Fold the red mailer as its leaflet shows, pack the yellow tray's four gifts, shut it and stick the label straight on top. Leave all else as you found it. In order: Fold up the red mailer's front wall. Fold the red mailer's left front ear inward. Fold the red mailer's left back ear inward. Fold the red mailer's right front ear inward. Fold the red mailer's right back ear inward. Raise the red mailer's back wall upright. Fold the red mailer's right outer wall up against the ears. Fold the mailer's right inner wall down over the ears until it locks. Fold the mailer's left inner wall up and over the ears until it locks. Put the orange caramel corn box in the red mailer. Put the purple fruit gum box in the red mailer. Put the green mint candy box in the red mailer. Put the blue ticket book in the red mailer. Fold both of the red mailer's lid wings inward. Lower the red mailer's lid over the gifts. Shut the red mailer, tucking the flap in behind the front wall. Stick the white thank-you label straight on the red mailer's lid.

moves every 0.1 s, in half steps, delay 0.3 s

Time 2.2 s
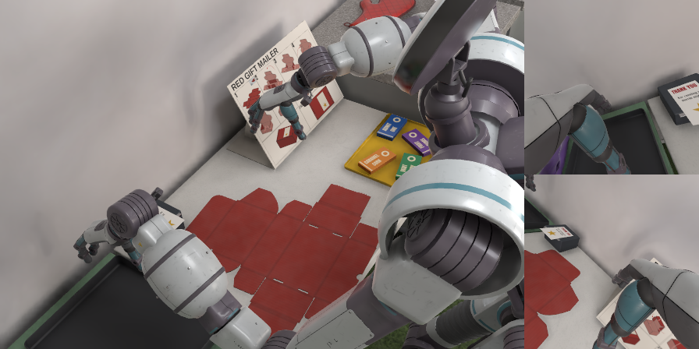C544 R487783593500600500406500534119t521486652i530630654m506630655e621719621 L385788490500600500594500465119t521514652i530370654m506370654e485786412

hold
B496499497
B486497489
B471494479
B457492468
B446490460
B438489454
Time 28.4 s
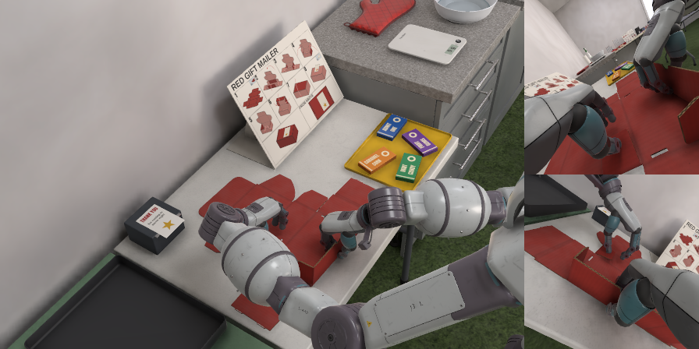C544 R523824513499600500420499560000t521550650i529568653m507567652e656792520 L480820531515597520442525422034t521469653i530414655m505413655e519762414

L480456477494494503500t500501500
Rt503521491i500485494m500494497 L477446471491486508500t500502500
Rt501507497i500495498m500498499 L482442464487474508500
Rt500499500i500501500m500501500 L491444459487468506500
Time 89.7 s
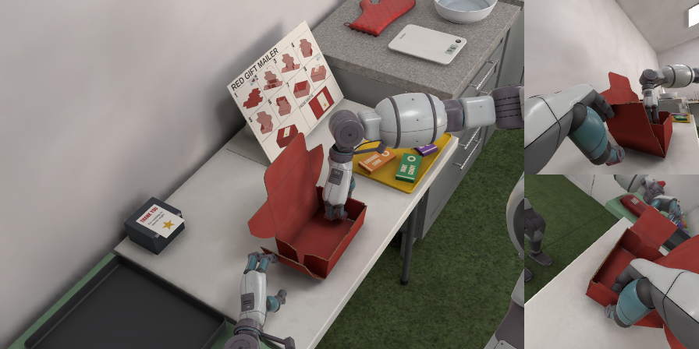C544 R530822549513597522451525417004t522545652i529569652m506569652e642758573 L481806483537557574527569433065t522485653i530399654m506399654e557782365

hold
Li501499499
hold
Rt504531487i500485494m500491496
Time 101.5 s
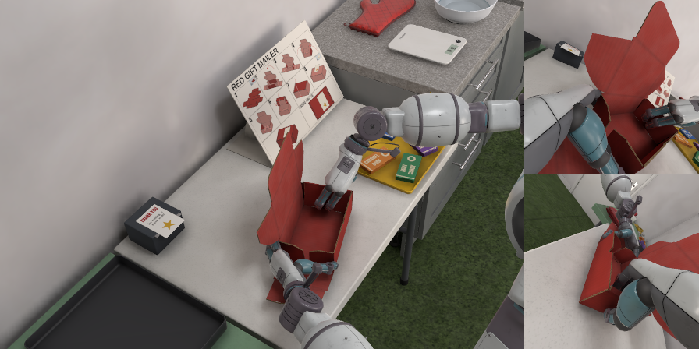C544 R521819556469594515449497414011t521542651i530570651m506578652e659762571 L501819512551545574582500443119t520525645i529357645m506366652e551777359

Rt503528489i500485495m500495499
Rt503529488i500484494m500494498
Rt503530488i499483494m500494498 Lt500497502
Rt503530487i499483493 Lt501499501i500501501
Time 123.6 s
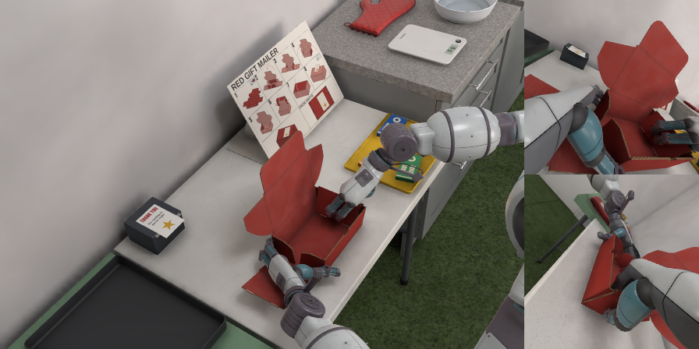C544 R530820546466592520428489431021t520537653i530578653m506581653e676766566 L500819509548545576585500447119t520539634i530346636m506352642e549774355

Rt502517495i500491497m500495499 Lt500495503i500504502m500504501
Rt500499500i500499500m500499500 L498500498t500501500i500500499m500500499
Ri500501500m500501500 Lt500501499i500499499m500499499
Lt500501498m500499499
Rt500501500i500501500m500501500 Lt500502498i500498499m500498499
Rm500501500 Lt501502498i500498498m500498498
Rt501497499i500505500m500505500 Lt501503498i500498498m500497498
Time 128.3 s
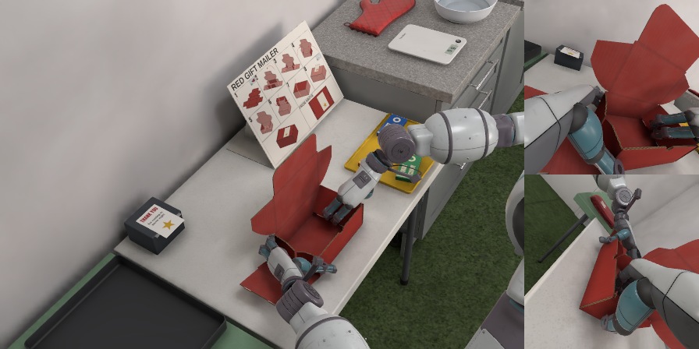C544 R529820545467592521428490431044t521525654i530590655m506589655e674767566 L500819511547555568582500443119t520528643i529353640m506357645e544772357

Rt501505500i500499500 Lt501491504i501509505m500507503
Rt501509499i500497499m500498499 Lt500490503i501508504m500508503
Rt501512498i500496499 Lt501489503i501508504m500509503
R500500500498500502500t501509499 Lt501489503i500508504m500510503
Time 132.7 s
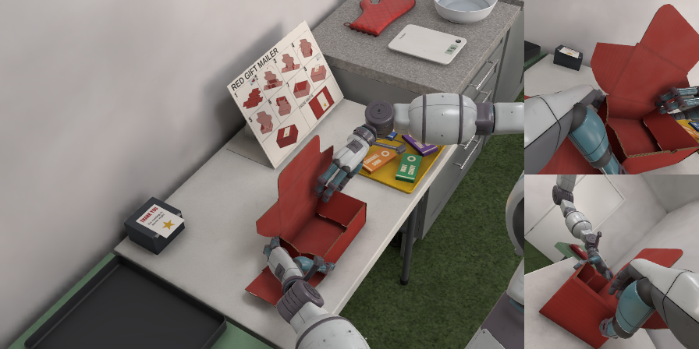C544 R521809552451582471452447430055t520517654i530592655m506592655e665764569 L500819511547555568582500443119t520520648i530363647m507365652e544772357

R497520496533500478500i500493500m500495500
R500520498532500483500i500493500m500495500 L500502500
R500520500531500489500i500493500m500495500
R504520499531502501500i500499500m500495500
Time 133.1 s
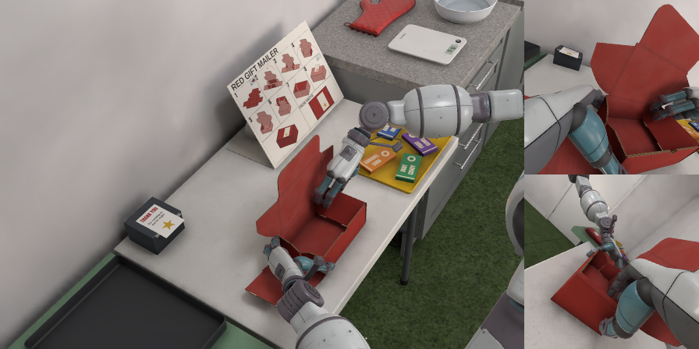C544 R521814552465593491446472421047t521517654i530584655m506586655e661757576 L500819511548555568582501443119t520519648i529362647m507365652e544772357

R508520501531502513500i500500499m500495500
R512520502528502524500m500495500
R513518504525502530500m500495500
R513514504522500535500m500495500
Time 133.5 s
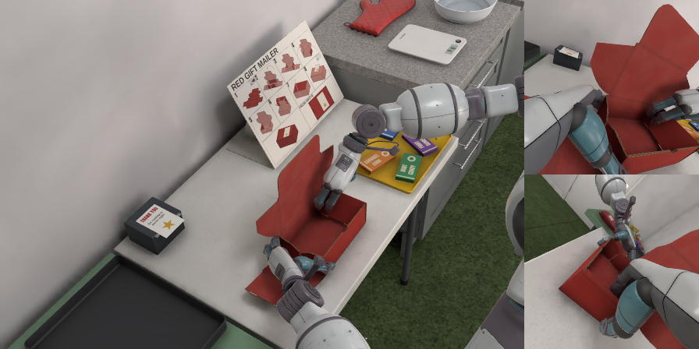C544 R521818553472595512444494417041t521517654i530578655m506580655e658753579 L500819511547555568582501443119t520519648i529362647m507365652e544772357

R513510506518500538500t501514499i500495499m500498499
R511508506504502536500t502527496i500487496m500494497e558500497
R511504508489502534500t503537491i500480493m501490495e546484511
R509500515482502527500t503530490i500480492m501490495e532472519
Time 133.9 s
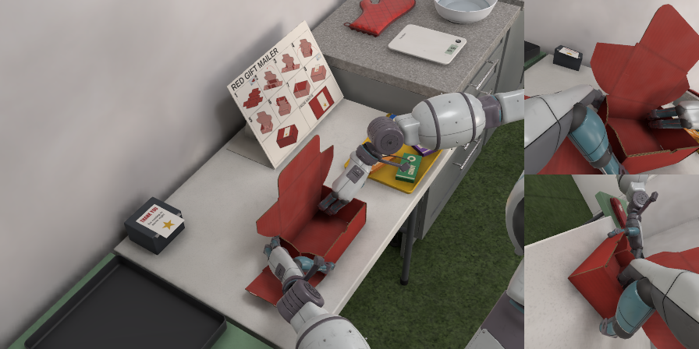C544 R523820554455585529444498417039t521517654i530579654m506575655e668756577 L500819511547555568582501443119t520519648i529362647m507365652e544772357

R508500513479502522500t503525491i499482494m501488496e524484508
R504498510479502520500m500487496e524512484
R508502509477500518500i499483494m500485495e533548452
R506498511475500520500t504525491i500481493m501483493e533570428
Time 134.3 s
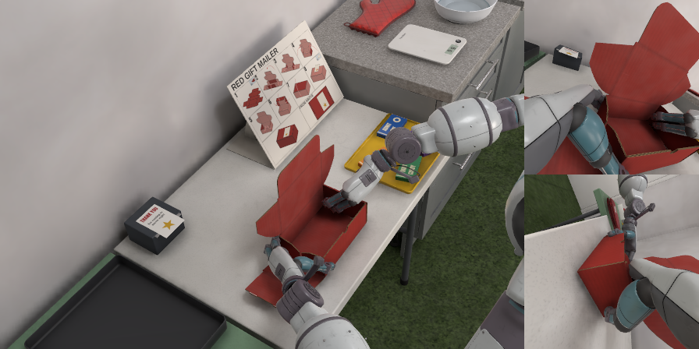C544 R524820555437573526445481419004t522543649i530566651m506569653e678753578 L500819511548555568582500442119t520519648i529362647m507365652e544772357

R506498511480502515500t505525491m501482492e524556439
Re513528467
hold
Rt507527490i493486493m502481490
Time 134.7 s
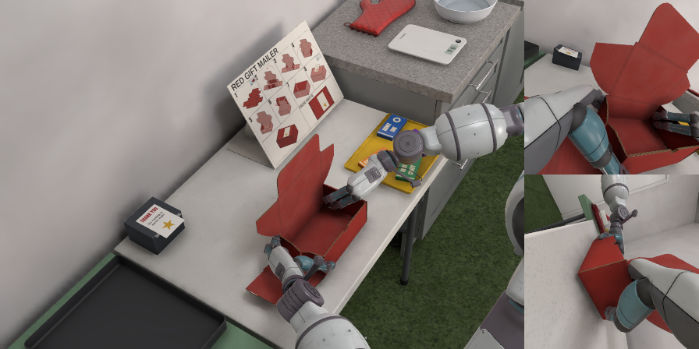C544 R525820556429569516448464422004t521543650i532564653m506570655e683760571 L501819511548555568582500442119t521519648i530362647m507365652e544772357

hold
hold
hold
Re505516481
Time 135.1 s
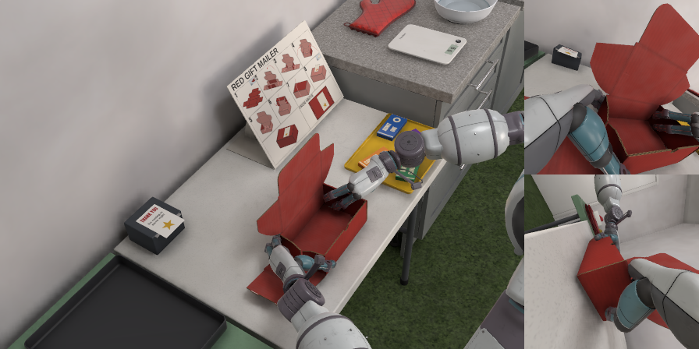C544 R525820556428568514448460425004t519542651i534562653m504570656e684763568 L501819512548555568582501442119t522520648i530362647m507365652e544772357

R501496506t511527490m505480489e506532463
Re507546444 Lt495479504i500515505
Re505554434
R501498504e502556429
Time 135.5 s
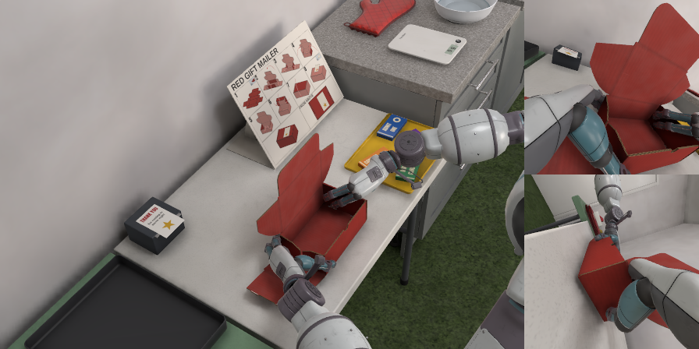C544 R525820556428568514448460424004t518542650i529563653m503570656e684764566 L501819512547555569582501443119t522520648i529362647m507365652e545773357

Re498554427
Re494552424
R503498504t511527490i499484492m494481489e489550421
Re488544427
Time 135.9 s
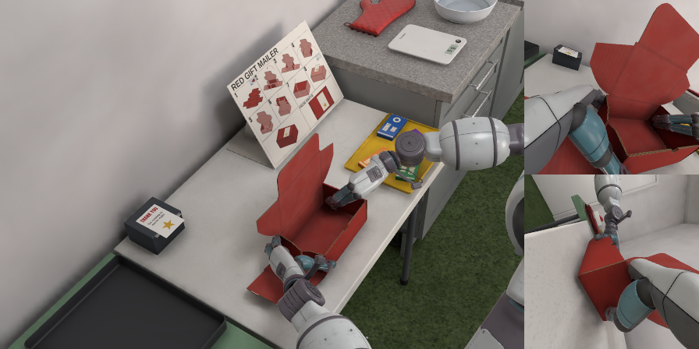C544 R525820556428567515448460424003t519542651i529563653m513568655e685772557 L501819512548555569582500443119t523520648i530362647m507365652e545773357

hold
Rt512528489m495487493
hold
hold
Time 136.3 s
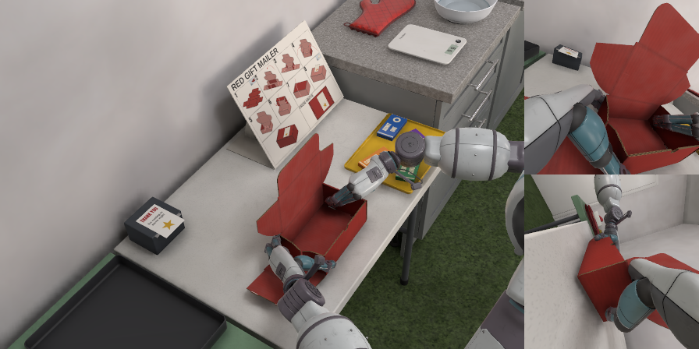C544 R525820556427567514448460424003t519541651i527563652m512567655e683781543 L501819512548555569582501443119t522520648i530362647m507365652e545772357

Rm499484491
Rt514527490m499485492 Lt494479504i501515505m499518503
R503502506507502503500t513520493i504488495m499487493 L497502494t495485503i501510504m499514502
R505506503519508503500t513515496i504492497m500488495 Lt495489502i501506502m498511501
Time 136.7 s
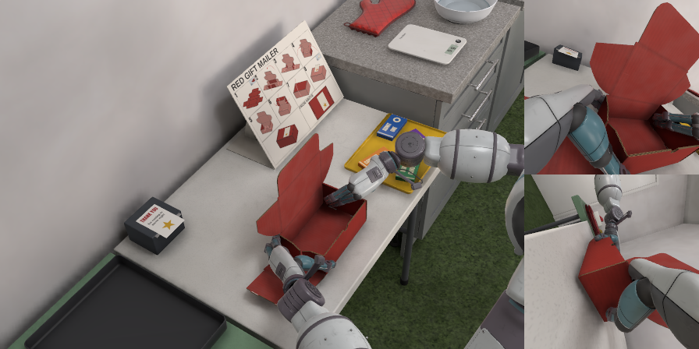C544 R525820556428568514448460424004t517542651i525564653m507568655e682782542 L501819512547555569582501443119t522520648i530362647m507365652e545773357

R504510501525510502500t513512497i503494497m501489495 L497504496t496492501i500504502m498509501
R502510500524508500500t510509498i500495498m501490495 L497504496t497494501i500503501m498508501
R500514502520504499500t508507499i499495498e504506487 Lt499496500i500503501
R500520502514502498500t506506499i499495498e502506488 Lt499498500
R500524502510502498500t505505499i499496498m500491495 Lt499498500i499503502m498508501
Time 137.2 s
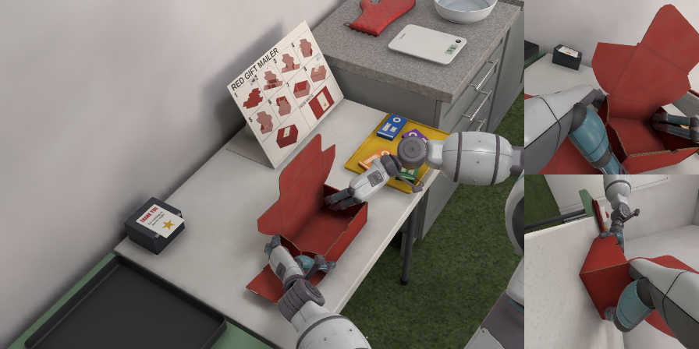C544 R525821556428565524446468422005t521541651i530564653m506569656e684782541 L501819512548555568582501443119t520519648i531360647m508364652e544772357

R500528502t499505498i500495498m500493496 Lt499498500
R500532500m500493497 Lt499498500i499503501
R500536500t500504499i500496499 Lt499499500m498507501
R500538500t501504499
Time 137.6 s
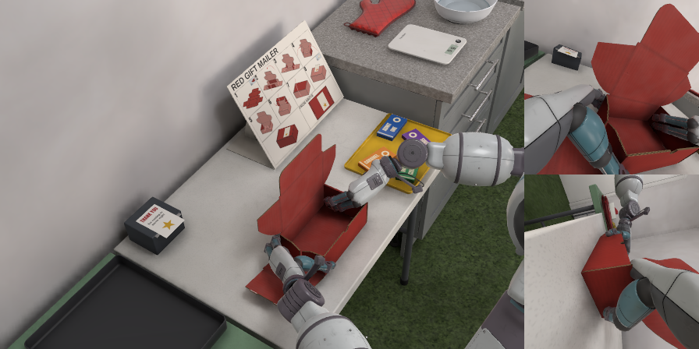C544 R525821556430566529444476420006t523541652i529565653m506569656e684782541 L501820512548555568582501442119t521519647i531359646m508363652e544772358

R498538502
R498538502 Lt499499500
hold
hold
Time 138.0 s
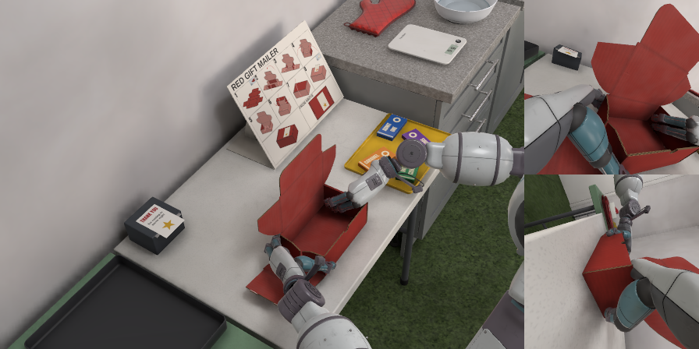C544 R525822555432568528443477421006t520541651i529566654m505569656e683781542 L501820512548555568582501442119t521520647i531359646m508363651e544772358

hold
R496538503
R496540503
R498542502 Li499502501
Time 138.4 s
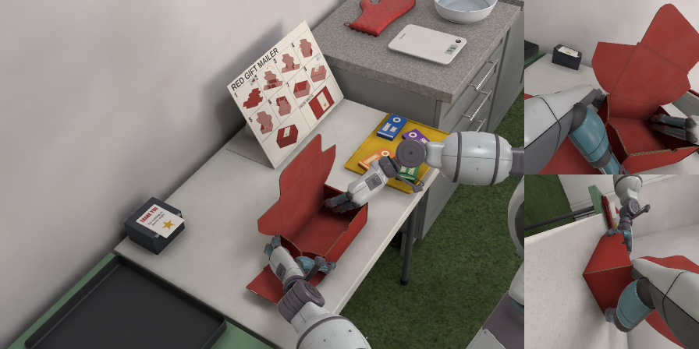C544 R525823555433569528443477421006t520541651i529566654m505569656e683781542 L501820511548555568582501442119t521520647i531359646m508363651e544772358

R498546500 L496502501
Rt501503500 Lm498507501
R497506505498500500500e500500500 L497504505500500500500
R497506505496502501500e502500498
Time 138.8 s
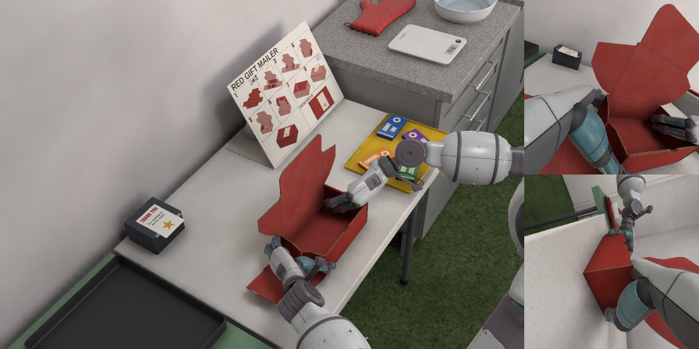C544 R525822556433568530444481419006t521542651i529567654m505569656e682781542 L501820511548555568582501442119t521520647i530359646m508363651e544772358

Lt499497501i500504502m498509502
Rt501508498i500494499m501492498 Li500507503m499508502
Ri500495499m501493498 Li500507503m500507502
Rt501508498i500496499m500494498 Lt499496501i501507503
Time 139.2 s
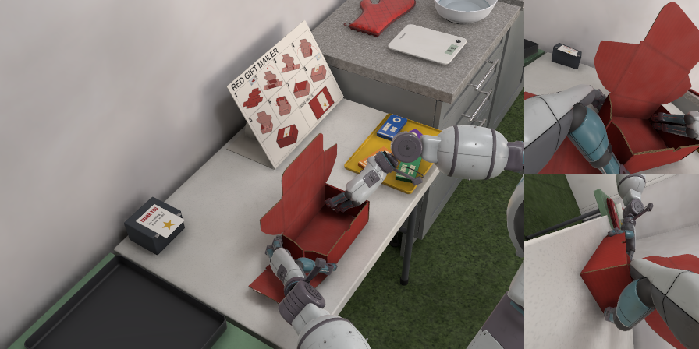C544 R525823557438573528444483419006t521540652i529565653m505567655e681781544 L501821512548555568582501442119t522521647i530361647m506364651e544773358

Rt500504499i500499499m500498499 L500504500
Rt499500500i500501500m500501500
Ri500501500m500501499
Rt500499500i500501500m500501499
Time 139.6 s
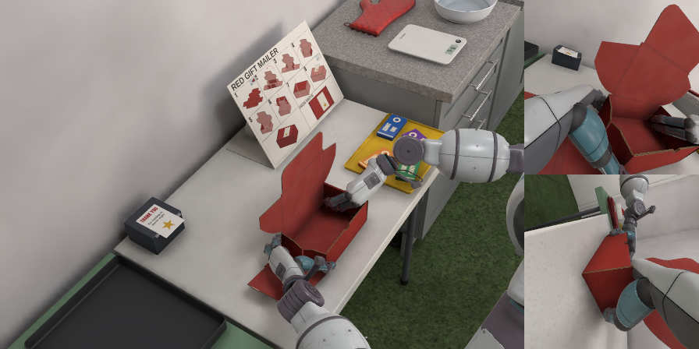C544 R525822556434569530445483418005t522539652i529564654m506566656e682781543 L500819512547555569582501442119t521521647i530363648m506365652e544772358

Ri500502499m500501499
Rt500498500i500503500m500503500
Rt500493500i500509500m500508500
Rt500489500i500518500m500513499
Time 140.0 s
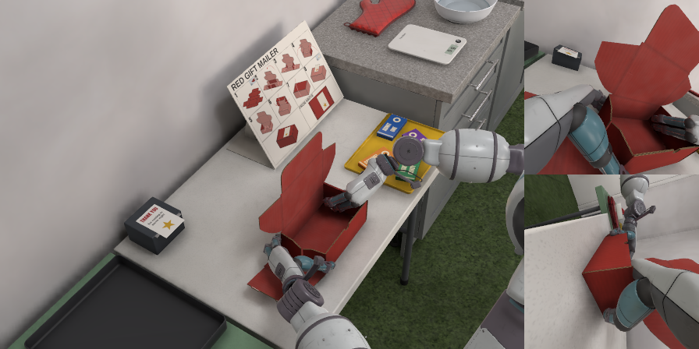C544 R525822557434569530445483418009t522538652i529566654m505568655e682781543 L500820512547555569582501443119t521521647i530363648m506365652e544772358

Rt500489500i500522499m500516499
Rt500494500i500518499m500510499
Rt500498501i500504501m500504500
Rt500501500i500496501
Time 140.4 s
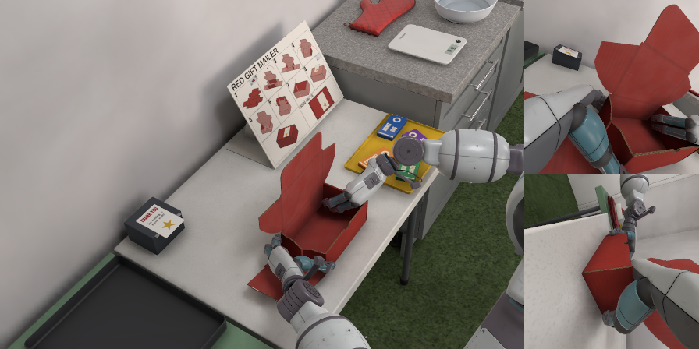C544 R525822557434569530445483418030t522529653i529580654m505579655e682781543 L500820512548555569582501443119t521521647i530363648m506365652e544772358

Rt500502500i500494501
R502506498502500500500t500503500
R504496497498498490500t500503500 Lt498496501m500505500
R506484497492498477500i501498500
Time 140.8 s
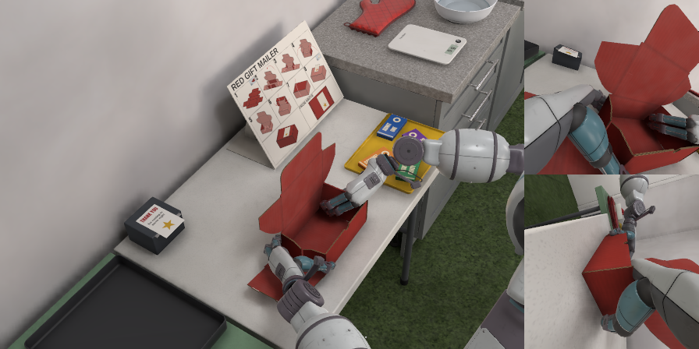C544 R525822557434569530445483418042t521526653i529589654m505586654e682781543 L500820512548555569582501443119t521521647i530363648m506365652e544772358

R508472497488498465500
R508470497488500462500
R509468494488500462500
R509466494488498462500
